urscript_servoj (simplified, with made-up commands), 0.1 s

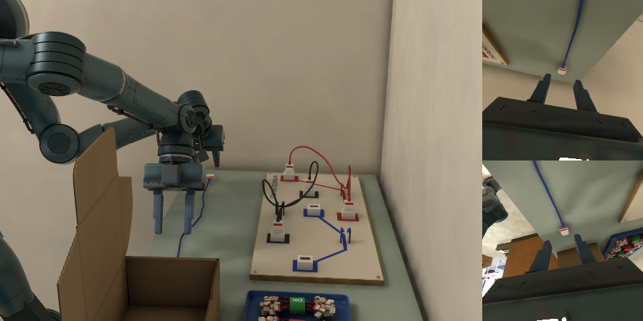R joints 88 -9 -125 57 -86 85 -23, 501 -45 851, 3 -48 -88, 100 -1 4, 45. L joints 29 -13 20 84 126 91 -114, 500 378 844, 4 59 -81, -100 1 -3, 45. Torso joints 425. Base. Camera 732 -1101 1335, -9 95 -31, 100 10 0
right: servoj([1.5340, -0.1499, -2.1852, 1.0009, -1.5025, 1.4876, -0.3990])
right: rq_move(151)
left: servoj([0.5058, -0.2222, 0.3552, 1.4586, 2.1947, 1.5898, -1.9976])
left: rq_move(151)
set_torso([0.425])
set_base([0.000, 0.000, 0.0000])

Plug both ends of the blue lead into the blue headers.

right: servoj([1.4778, -0.2056, -2.1536, 0.8702, -1.5389, 1.6042, -0.4658])
left: servoj([0.5009, -0.1864, 0.2670, 1.4005, 2.1484, 1.6286, -1.9275])
